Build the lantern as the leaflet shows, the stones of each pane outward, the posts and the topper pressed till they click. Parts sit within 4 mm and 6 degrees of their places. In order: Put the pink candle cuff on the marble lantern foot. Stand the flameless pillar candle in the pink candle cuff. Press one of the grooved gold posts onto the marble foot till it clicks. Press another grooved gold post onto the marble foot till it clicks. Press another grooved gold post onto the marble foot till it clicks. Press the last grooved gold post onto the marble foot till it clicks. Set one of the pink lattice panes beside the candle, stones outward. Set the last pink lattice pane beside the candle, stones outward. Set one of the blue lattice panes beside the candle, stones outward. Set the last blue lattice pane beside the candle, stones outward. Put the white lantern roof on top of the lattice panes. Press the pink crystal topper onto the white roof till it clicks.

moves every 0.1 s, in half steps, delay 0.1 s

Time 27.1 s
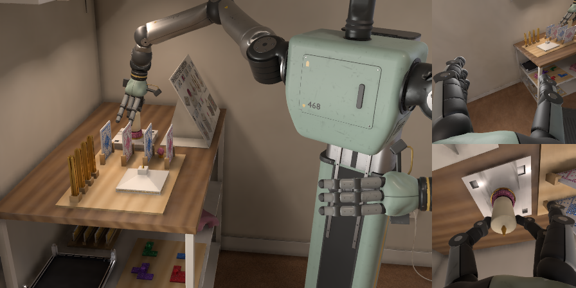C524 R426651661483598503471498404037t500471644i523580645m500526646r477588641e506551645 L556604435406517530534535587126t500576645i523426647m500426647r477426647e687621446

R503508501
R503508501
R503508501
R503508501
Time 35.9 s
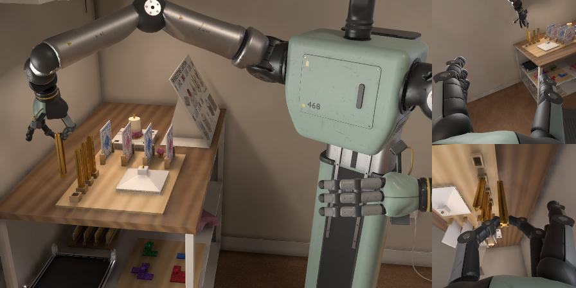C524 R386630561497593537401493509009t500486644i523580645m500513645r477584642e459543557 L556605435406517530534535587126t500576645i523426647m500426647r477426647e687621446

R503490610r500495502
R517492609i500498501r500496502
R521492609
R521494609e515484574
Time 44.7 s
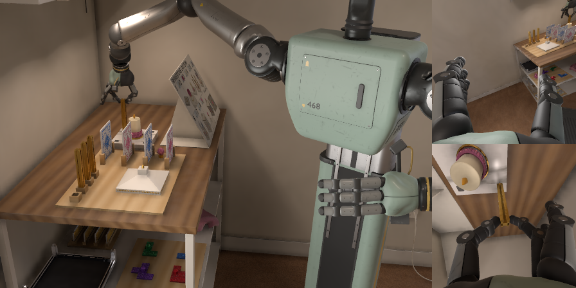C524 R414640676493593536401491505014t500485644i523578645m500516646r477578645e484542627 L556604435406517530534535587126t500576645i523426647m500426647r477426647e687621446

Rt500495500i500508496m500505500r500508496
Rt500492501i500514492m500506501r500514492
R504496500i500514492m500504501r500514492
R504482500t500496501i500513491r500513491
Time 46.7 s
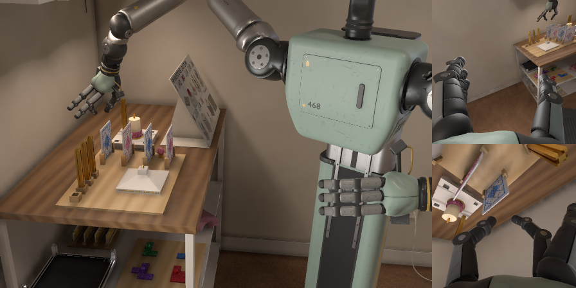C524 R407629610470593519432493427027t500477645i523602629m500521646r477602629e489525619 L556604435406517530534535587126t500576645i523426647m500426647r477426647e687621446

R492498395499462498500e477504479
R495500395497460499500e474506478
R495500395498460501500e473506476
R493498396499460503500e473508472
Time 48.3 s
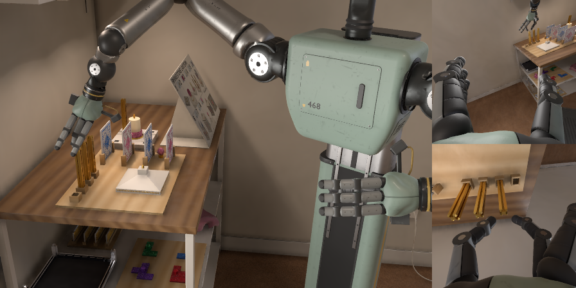C524 R402634559463593497491493401027t500477645i523602629m500521646r477602629e475530606 L557605435406517530534535587126t500576645i523426647m500426647r477426647e687621446

R500512500
R500524500501500502500t500501500m500499500
R502530499t500505500m500495500
R502526499t500508500m500492500
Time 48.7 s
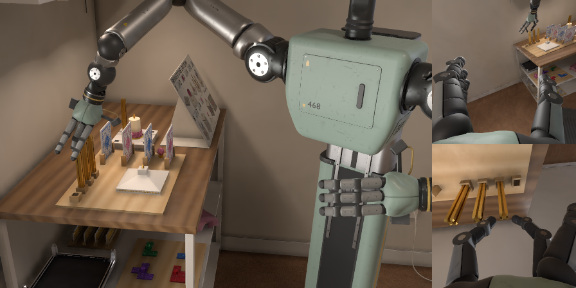C524 R401638559463593498491494401026t500477645i523602629m500521646r477602629e474532606 L557604435406517530534535587126t500576645i523426647m500426647r477426647e687621446

R501514502t500504500m500495500
R503504501t500504500m500495500
Rt500504500m500496500
Rt500500501m500499500
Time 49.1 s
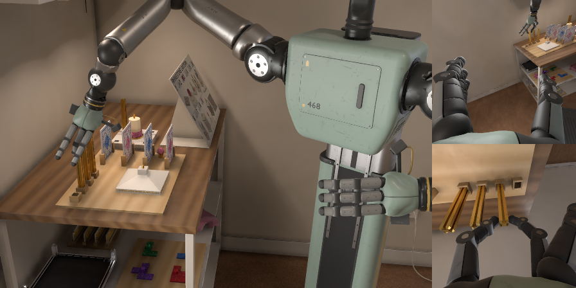C524 R401641558463593498491494401014t500483645i523602629m500515647r477602629e472534606 L556604435406517530534535587126t500576645i523426647m500426647r477426647e687621446

Rt500512495i500497502m500481491r500499501
R501498502t500523488i500494505m500465478r500496504
Rt500527485i500494505m500462475r500492506
Rt500524487i500494505m500466479r500493506
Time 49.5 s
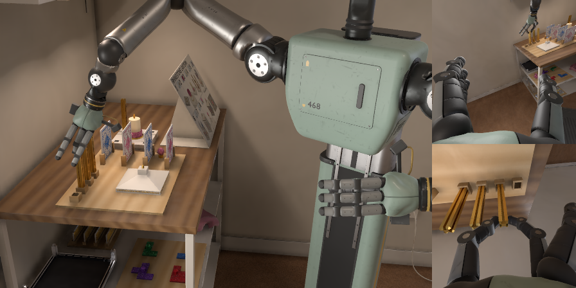C524 R401641558463593498491494401009t500485644i523599632m500512645r477600632e472534606 L556605435406517530534535587126t500576645i523426647m500426647r477426647e687621446

R503494501i500494505r500494505
R503480501i500493505m500465479r500493505
R503464501i500493504m500465478r500495504e511478494
R497452506t500524488i500493504r500497502
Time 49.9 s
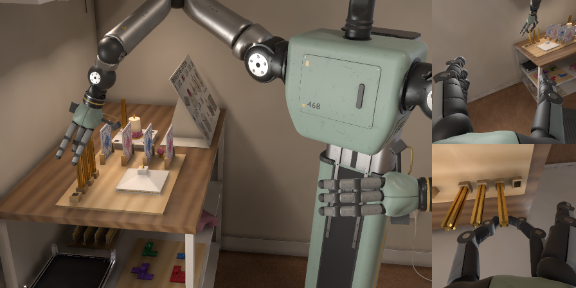C524 R401639558463593497491494401009t500485644i523591638m500512645r477591639e473533606 L556604435406517530534535587126t500576645i523426647m500426647r477426647e687621446

R488450516i500493504r500497502
R466462534i500493504
R448474554
R436482570i500495502r500498501
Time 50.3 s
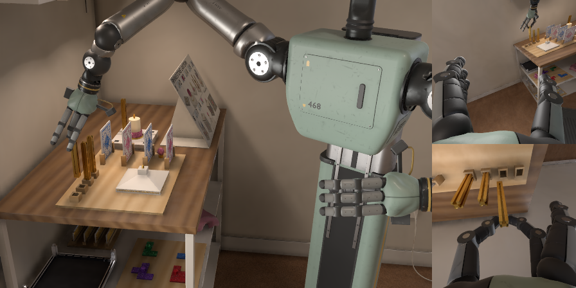C524 R396630564463593498491494401009t500485644i523582643m500512645r477588641e476529607 L557604435406517530534535587126t500576645i523426647m500426647r477426647e687621446

R431484581500498500500e495508498
R445486592
R465486602i500499501r500498501
R489492609500500500500
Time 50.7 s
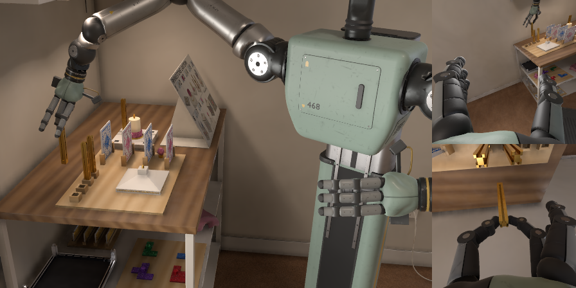C524 R383627583463593497492494401009t500485644i523578645m500512645r477586641e476531608 L556605435406517530534535587126t500576645i523426647m500426647r477426647e687621446

R510498609r500497501
R523502608
R531502606r500497501
R540502606m500465479r500496502
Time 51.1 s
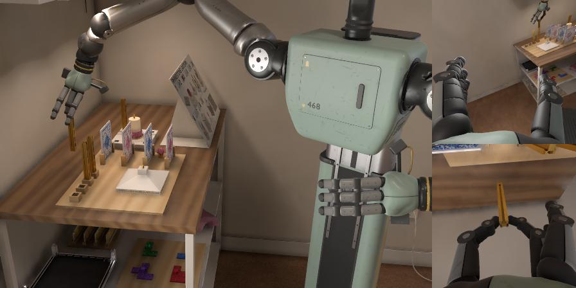C524 R385628607464593497492493401009t500485644i523578645m500512645r477583643e481532616 L556604435406517530534535587126t500576645i523426647m500426647r477426647e687621446

R548500604500498500500r500495502
R557500599e546484530
R562500596
R565498590
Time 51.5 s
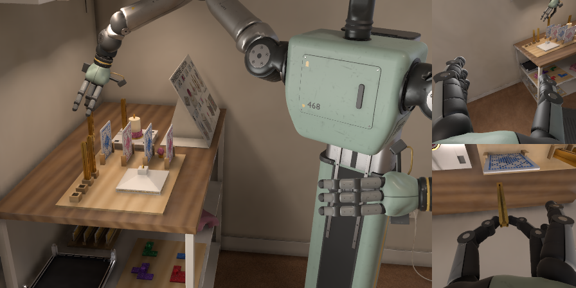C524 R396628629464593496493493400009t500485644i523578645m500512645r477578645e491529624 L556604435406517530534535587126t500576645i523426647m500426647r477426647e687621446

R567500584
R558506568
R544514551
R526522531
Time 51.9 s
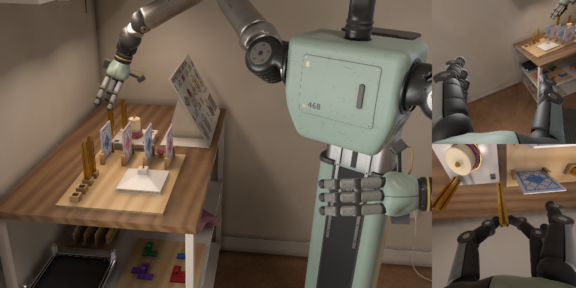C524 R409630646464593497493493400009t500486644i523578645m500512646r477577645e501527630 L557604435406517530534535587126t500576645i523426647m500426647r477426647e687621446

R512526514
R504518503
R502508499
R503500501
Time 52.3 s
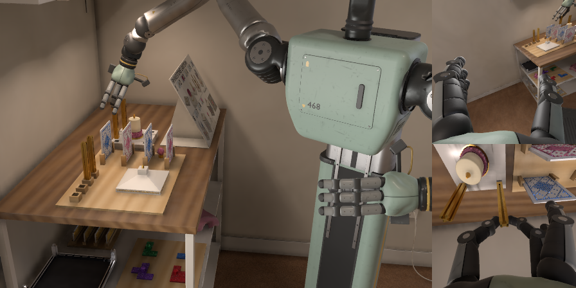C524 R411635649464593497493494400009t500486644i523578645m500512646r477577645e503529633 L556604435406517530534535587126t500576645i523426647m500426647r477426647e687621446

hold
hold
hold
R502500499499500498500t500523488m500466479
R502504499499502498500
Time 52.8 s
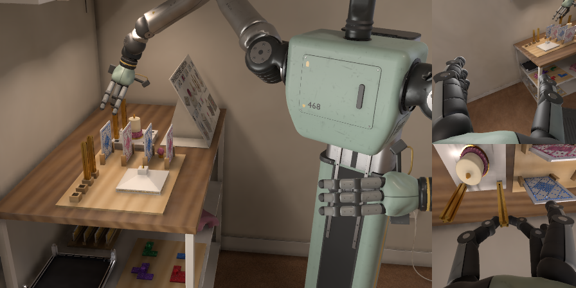C524 R411635649464593497493494400009t500486644i523578645m500512646r477577645e502529633 L556604435406517530534535587126t500576645i523426647m500426647r477426647e687621446

R501506502
hold
hold
R504498498
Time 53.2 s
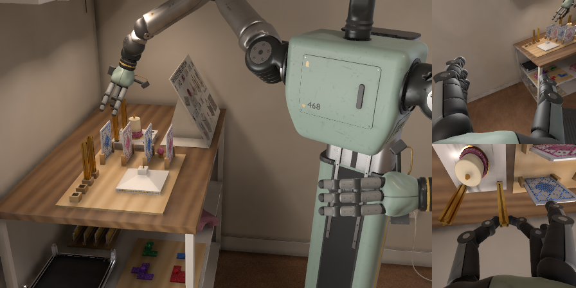C524 R410636649465593497492493401009t500486644i523578645m500512645r477577645e501530633 L556604435406517530534535587126t500576645i523426647m500426647r477426647e687621446

hold
hold
hold
hold
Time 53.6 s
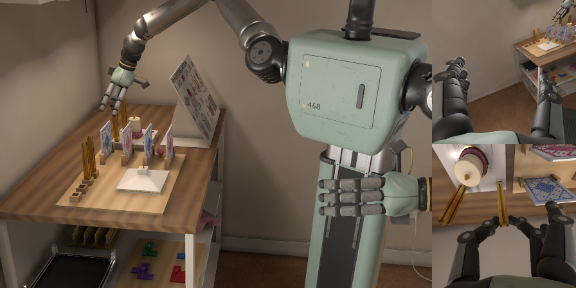C524 R411636649465593497492493401009t500486644i523578645m500512645r477577645e501530633 L556604435406517530534535587126t500576645i523426647m500426647r477426647e687621446

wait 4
R502498499
R500500500
R500502500
R503502501
R503504501
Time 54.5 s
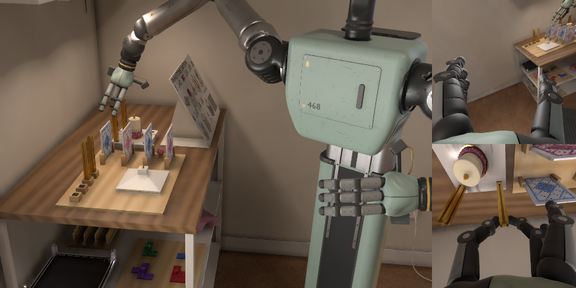C524 R410637649465594497492493401009t500486644i523578645m500512645r477577645e501531633 L556604435406517530534535587126t500576645i523426647m500426647r477426647e687621446

R503506501499500503500
R504508500
R504508500
R504508500
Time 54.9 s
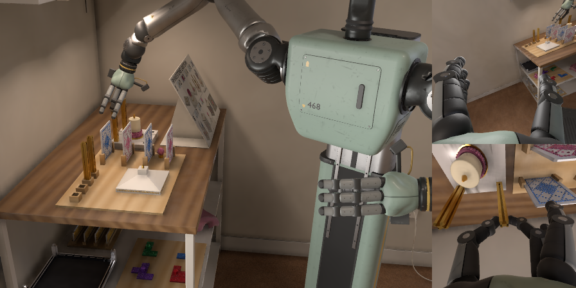C524 R410639649464593496492493401009t500486644i523578645m500512645r477577645e501532633 L556604435406517530534535587126t500576645i523426647m500426647r477426647e687621446

R503508501
R503508501
R504508500
R503498501
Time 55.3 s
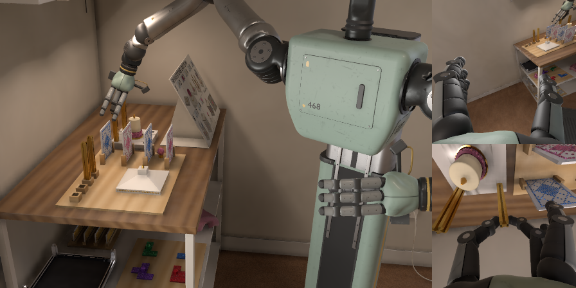C524 R410641649463593496492493401009t500486644i523578645m500512645r477577645e500533634 L557604435406517530534535587126t500576645i523426647m500426647r477426647e687621446

Rt500524488m500465479
hold
hold
hold
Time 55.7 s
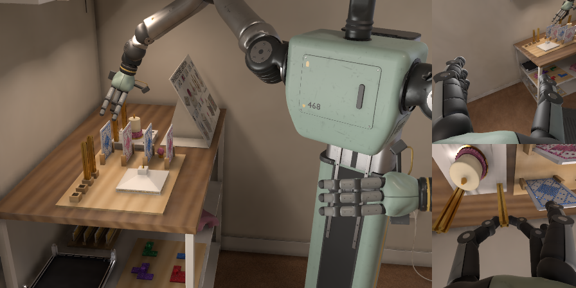C524 R410641649464593496492493401009t500486644i523578645m500512645r477577645e501533634 L556604435406517530534535587126t500576645i523426647m500426647r477426647e687621446

hold
hold
R503506501
R503512501
R504518503
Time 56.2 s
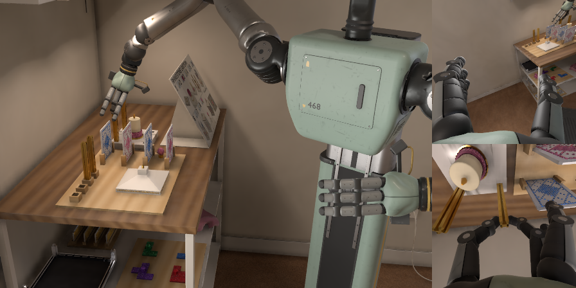C524 R410641649463593496492493401009t500486644i523578645m500512645r477577645e500533634 L557604435406517530534535587126t500576645i523426647m500426647r477426647e687621446

R504524503
R503528501
R503532501499500498500
R503532501t500523488m500464478
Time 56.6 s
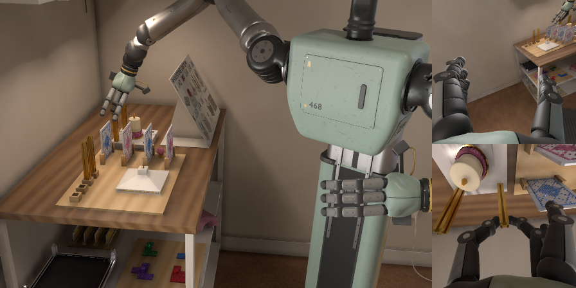C524 R410641649462592497492493401008t500486643i523578645m500512645r477577645e500534634 L557605435406516530534535587126t500576645i523426647m500426647r477426647e687621446

R503530501t500524488m500463477
R502520499t500524487m500461475
R502510499t500525486m500460474
R502502499
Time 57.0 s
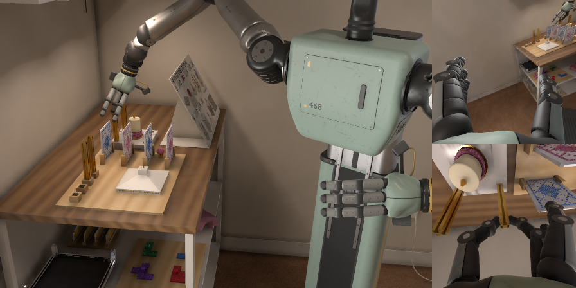C524 R411641649462592496492493401008t500487643i523578645m500513645r477577645e501534634 L557605435406517530534535587126t500576645i523426647m500426647r477426647e687621446

R502496499
R502496499
R502496499
hold
hold
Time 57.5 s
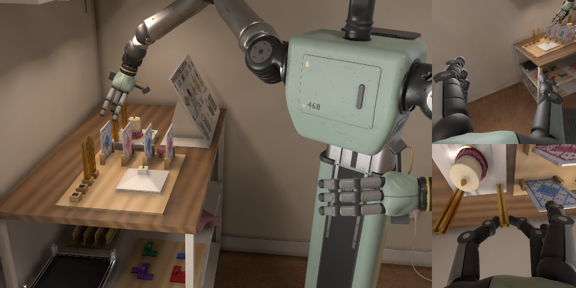C524 R411641649463593496492493401008t500486643i523578645m500512645r477577645e501533634 L556604435406517530534535587126t500576645i523426647m500426647r477426647e687621446

hold
hold
R502496499
hold
hold
R502494499
R502492499
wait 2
R502492499t500513494m500478490
R502490499t500501500m500499500
Rt500499500m500501500
hold
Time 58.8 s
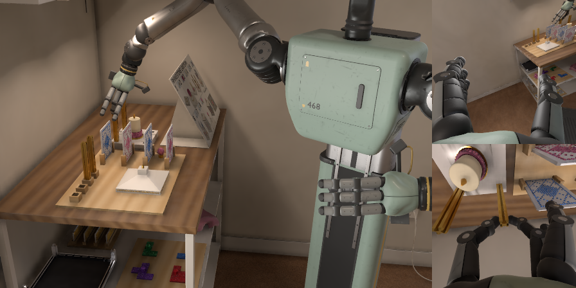C524 R411641649463593496492493401012t500484644i523578645m500514646r477577645e501533634 L556604435406517530534535587126t500576645i523426647m500426647r477426647e687621446

Rt500500499m500500499
Rm500500499
Rt500497499i500502499m500505500r500502499
Rt500494500i500513493m500508500r500512494
Rt500492501i500514492m500506501r500517491
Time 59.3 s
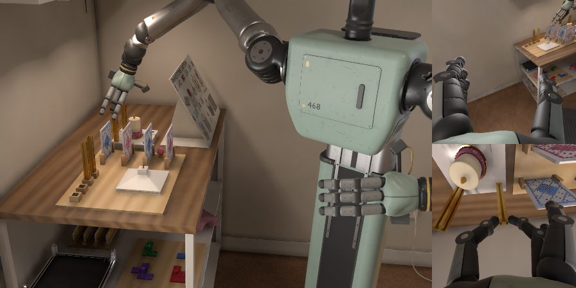C524 R410640649463593496492493401016t500482644i523578645m500516646r477578645e501532634 L556604435406517530534535587126t500576645i523426647m500426647r477426647e687621446

R503496501t500496501i500514492r500514492
R503482501i500511492r500513491
R504468498i500510492r500509492
R502460487i500508494r500507494
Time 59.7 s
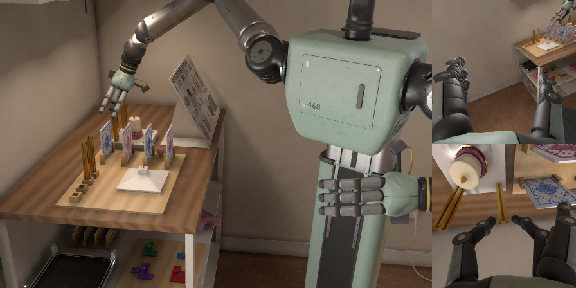C524 R410639649463593496492493401027t500476645i523595636m500521646r477595635e501532634 L556604435406517530534535587126t500576645i523426647m500426647r477426647e687621446

R501460472
R498466446i500502498r500503498
R496476422
R495480407i500502498r500503497
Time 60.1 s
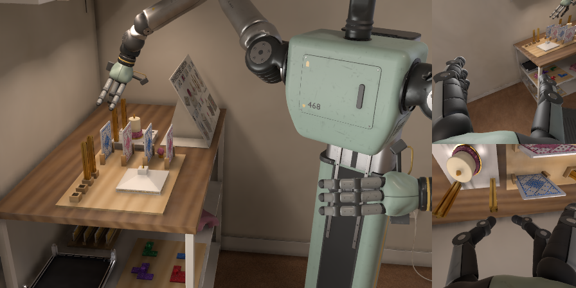C524 R410631642463593496492493401028t500476645i523601631m500522647r477600632e503527631 L557604435406517530534535587126t500576645i523426647m500426647r477426647e687621446

R494482398i500504497
R495484395502500499500
R495486395i500502498
R495490395e474492473
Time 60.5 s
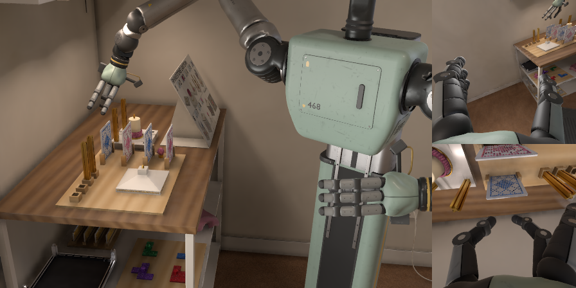C524 R408627620463593497492493401028t500476645i523602630m500522647r477602629e501523627 L556604435406517530534535587126t500576645i523426647m500426647r477426647e687621446

R492492395e468494472
R493496396
R493502396
R493506396
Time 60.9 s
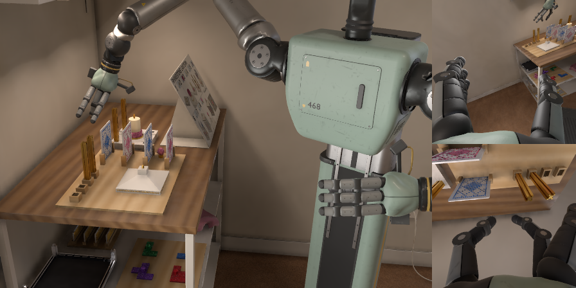C524 R405626597464593497491494401028t500476645i523603629m500522647r477603629e495522621 L556604435406517530534535587126t500576645i523426647m500426647r477426647e687621446

R493508401
R495514421
R498520442e464514472
R498524467501500502500e472514479
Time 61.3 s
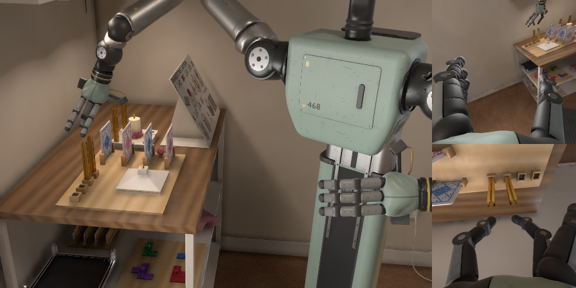C524 R403629576464593497492494401028t500476645i523603629m500522647r477603629e485526615 L556605435406517530534535587126t500576645i523426647m500426647r477426647e687621446

R501524486
R503516496
R503506501
hold
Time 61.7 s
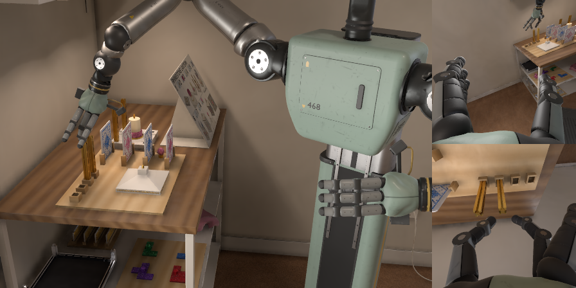C524 R403634571463593498492494401028t500476645i523603629m500522647r477603629e481529613 L556605435406517530534535587126t500576645i523426647m500426647r477426647e687621446

hold
hold
R501512502499502498500
R499526503497502499500t500501500m500498500
R499534503t500504500m500495500
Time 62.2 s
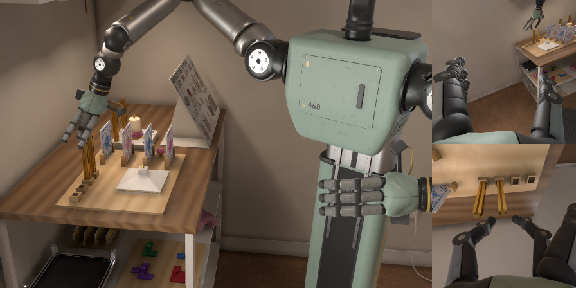C524 R403635571464593498491494401028t500476645i523603629m500522647r477603629e480530613 L557604435406517530534535587126t500576645i523426647m500426647r477426647e687621446

R501530502t500508500
R504518503t500509500m500495500
Rt500504500m500495500
R504498500t500504500m500495500
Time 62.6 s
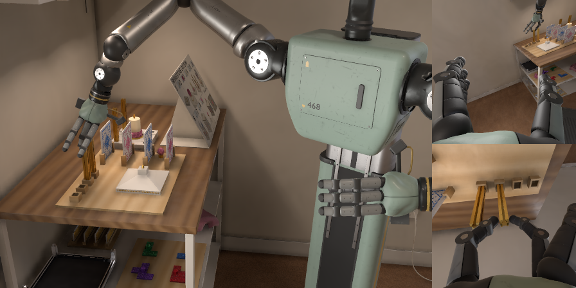C524 R402641571464593497491493401017t500482645i523603629m500517647r477603629e478533614 L556604435406517530534535587126t500576645i523426647m500426647r477426647e687621446

Rt500505498i500499501m500491496r500499501
Rt500517492i500495504m500475487r500495504
Rt500526486i500494505m500463476r500494505
R503498501t500525487i500494505m500465479r500494505
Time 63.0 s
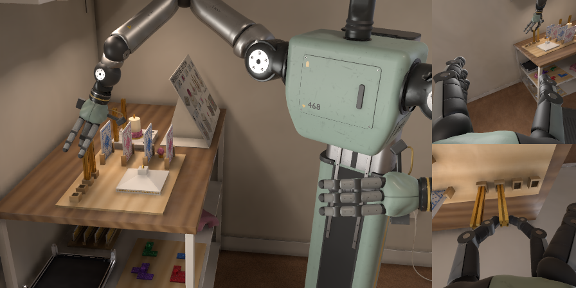C524 R403642571464593497491493401011t500485644i523601630m500513646r477601630e478533614 L557604435406517530534535587126t500576645i523426647m500426647r477426647e687621446

Rt500525487i500494505m500465478r500494505
Ri500494505m500464478r500494505
Rt500524487i500493505r500493505
R503488501i500494504m500465478r500493504
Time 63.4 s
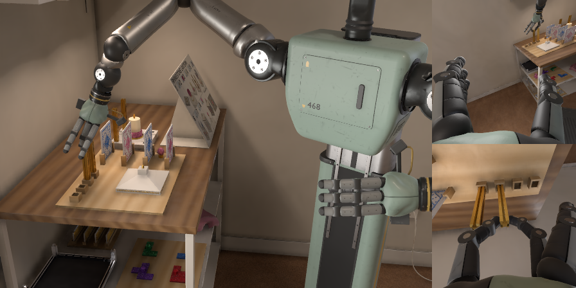C524 R403642571464593497491493401009t500486644i523594636m500513645r477594636e478533614 L556604435406517530534535587126t500576645i523426647m500426647r477426647e687621446

R503474501m500465479r500494504
R504450503500502500500t500523488i500496502r500494504
R507422505501504497500i500496502r500494503e528456494
R520406512499510494500i500496502r500498501e539446497
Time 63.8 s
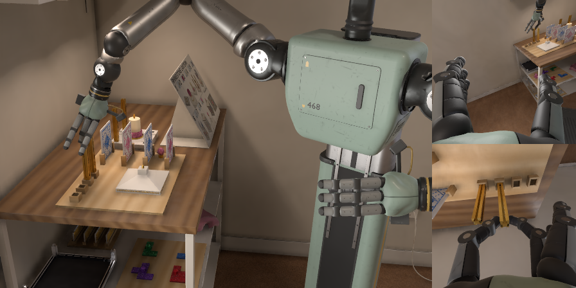C524 R403637571464593497490493401009t500486644i523588641m500513645r477586641e480531614 L556604435406517530534535587126t500576645i523426647m500426647r477426647e687621446

R536402524498518488500i500495502r500499500e547448502
R550408537497528481500i500495502r500498501e550454504
R560420547497534479500i500495502e547464506
R565428556498540476500e539482517
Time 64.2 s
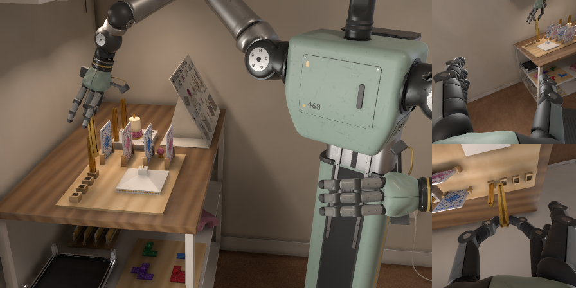C524 R408619575470595499480493402009t500486644i523582643m500513645r477583643e490520614 L557605435406517530534535587126t500576645i523426647m500426647r477426647e687621446

R565440565500544475500e531486515
R557456578503544476500
R546478591506542481500
R533500601506540485500
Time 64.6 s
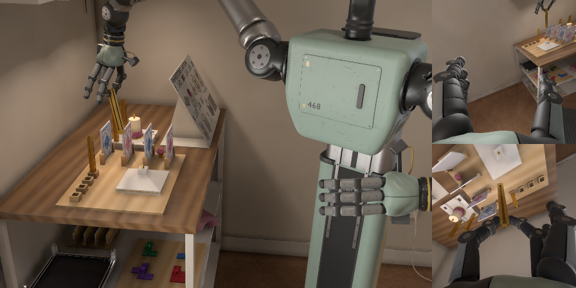C524 R424604590489599505447498415009t500486644i523579644m500513645r477581644e498515617 L557604435406517530534535587126t500576645i523426647m500426647r477426647e687621446

R519522606506534490500
R508536605508528493500
R501542602509526495500
R501544602508526498500
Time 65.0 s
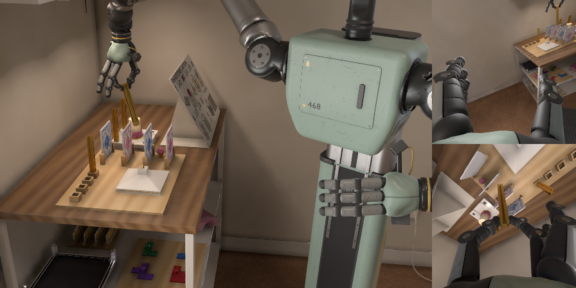C524 R429607612499599510427506432009t500486644i523579644m500513645r477581644e500517621 L557604435406517530534535587126t500576645i523426647m500426647r477426647e687621446

R502544599509524500500
R502542599509524500500
R504542598509526500500
R509540600511530503500
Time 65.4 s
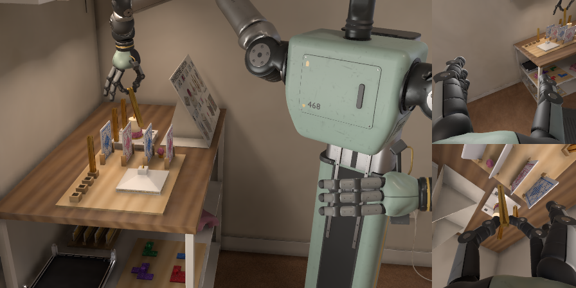C524 R429617635503599516416511448009t500486644i523579644m500513645r477581644e498522624 L556604435406517530534535587126t500576645i523426647m500426647r477426647e687621446

R520534599515536510500
R532528596517544518500
R545522594518552524500
R545520582516550525500
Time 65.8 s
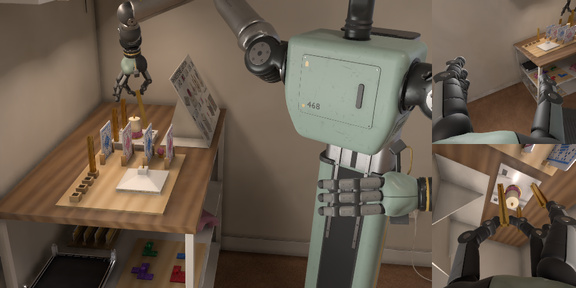C524 R432626657503597524404509474009t500486644i523579644m500513645r477581644e500528630 L556604435406517530534535587126t500576645i523426647m500426647r477426647e687621446

R538522566515540524500
R526526543510526518500
R514526522505514509500
R506522506502506504500
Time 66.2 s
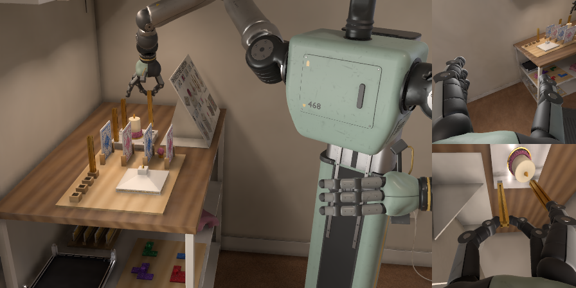C524 R441631672495594534400493505009t500486644i523579644m500513645r477581644e509531637 L557604435406517530534535587126t500576645i523426647m500426647r477426647e687621446

R502512499
hold
R503498501
hold
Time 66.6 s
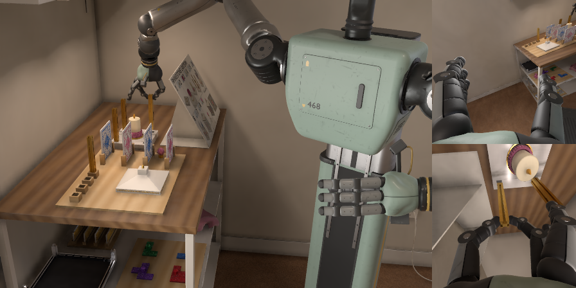C524 R441635673495593535401492508009t500486644i523579644m500513645r477581644e509532638 L556604435406517530534535587126t500576645i523426647m500426647r477426647e687621446

hold
hold
R504504500
R504508500498500501500
